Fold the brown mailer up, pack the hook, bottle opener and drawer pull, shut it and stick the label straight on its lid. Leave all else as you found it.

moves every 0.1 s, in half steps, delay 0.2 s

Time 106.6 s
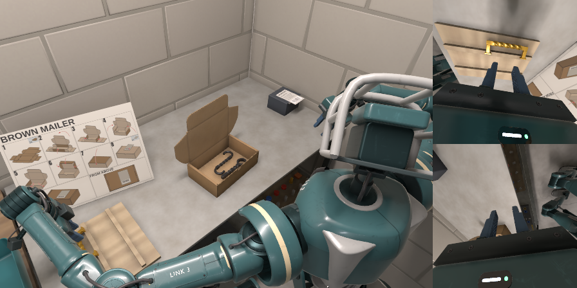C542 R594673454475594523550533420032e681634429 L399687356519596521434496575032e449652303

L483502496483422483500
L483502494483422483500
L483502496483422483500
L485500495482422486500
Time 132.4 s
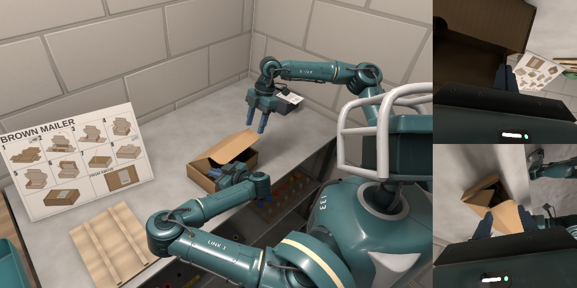C542 R530663444487596476557488419054e612617451 L492684415432540562435506424002e469653337

R447530463501482491500
R472542483505494502500
R491530499506500504500
hold
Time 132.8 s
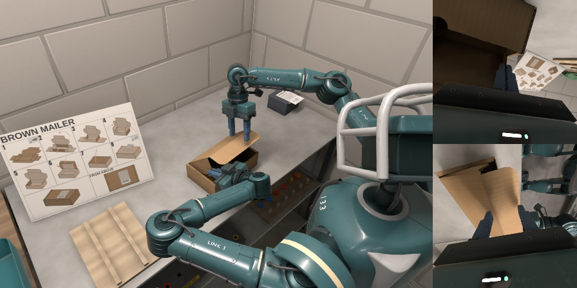C542 R517668434507596474572477435054e588621442 L492684414433540562435506425002e469653337

hold
hold
L499500498499500498522
hold
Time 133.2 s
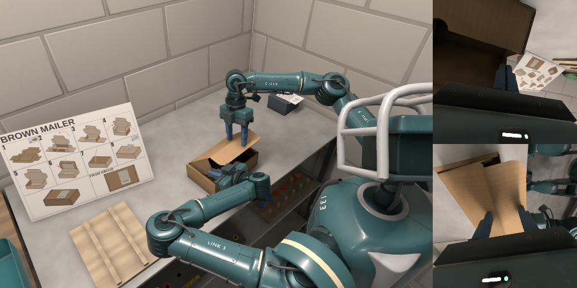C542 R516670434505597476572479434054e588621442 L492685414433541562435506425002e469653337

L500500500
hold
hold
hold
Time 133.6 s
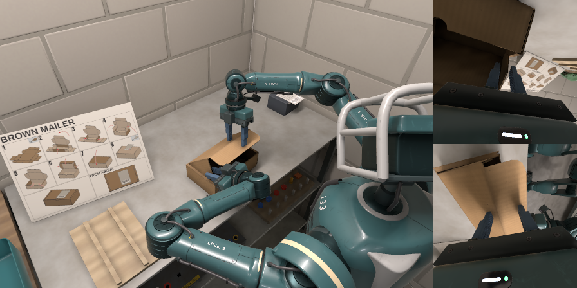C542 R516670434505597476572479434055e588621442 L492685414433541562435506425024e469653336

L501498497
L514490486498502501500e501478502
R502502499500500500500 L523480472496502501500e501458502
L514478458494502502500e496450484
L490482452495502498500e491454454
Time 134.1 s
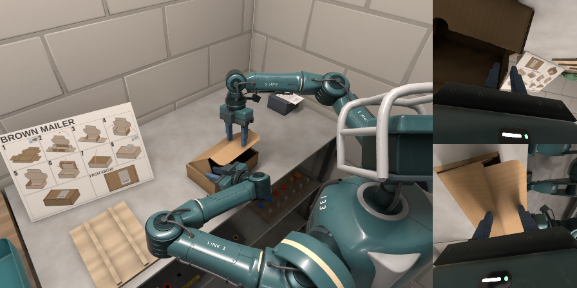C542 R516670434506597476572479434054e588621443 L493684413433542562434506425024e469651336

L457484461493504488500e480470411
L431488477491504476500e475490381
L416492505485508461500e481504381
L412492528483510451536
